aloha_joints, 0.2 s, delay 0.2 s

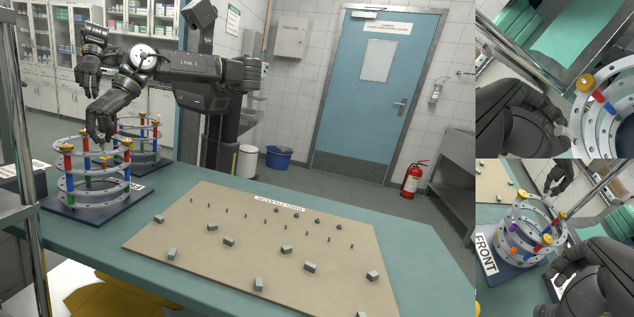R joints 95 19 -79 85 83 -67 17, 558 54 259, 0 0 -100, 62 78 0, 30, tips 13 18 105, 20 61 105, 5 61 105, -8 34 55, -18 33 50. L joints 104 51 -103 77 75 -59 41, 661 341 203, 0 0 -100, -98 -17 0, 6, tips 13 -30 104, 20 -50 106, 5 -47 104, -9 -36 47, -18 -35 43. Torso joints 737. Base. Camera 925 946 400, -74 -58 -33, -65 75 13
[1.808, 0.888, -1.806, 1.337, 1.314, -1.034, 0.723, 0.08, 0.013, -0.030, 0.104, 0.020, -0.050, 0.106, 0.005, -0.047, 0.104, -0.009, -0.036, 0.047, -0.018, -0.035, 0.043, 1.663, 0.325, -1.380, 1.488, 1.456, -1.178, 0.297, 0.37, 0.013, 0.018, 0.105, 0.020, 0.061, 0.105, 0.005, 0.061, 0.105, -0.008, 0.034, 0.055, -0.018, 0.033, 0.050, 0.737, 0.000, 0.000, 0.000]

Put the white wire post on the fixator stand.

[1.791, 0.929, -1.806, 1.395, 1.261, -0.979, 0.777, 0.00, 0.014, -0.037, 0.102, 0.018, -0.042, 0.103, 0.005, -0.046, 0.103, -0.009, -0.036, 0.048, -0.018, -0.035, 0.043, 1.663, 0.325, -1.379, 1.488, 1.457, -1.178, 0.297, 0.37, 0.013, 0.018, 0.105, 0.020, 0.060, 0.105, 0.005, 0.061, 0.105, -0.008, 0.034, 0.054, -0.017, 0.033, 0.050, 0.737, 0.000, 0.000, 0.000]
